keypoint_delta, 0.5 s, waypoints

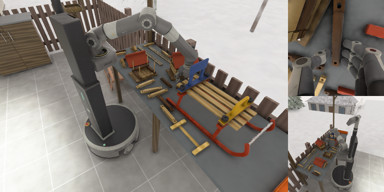R 297 833 1008, -9 99 9, 70 13 -70, 31, tips 0 -28 175, 30 27 178, 0 27 178, -30 27 178. Base. Camera 867, -1 69 72, 100 2 0

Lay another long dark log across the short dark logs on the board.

R500504499504501497498500503t500501501i500498500m500498500r500498500
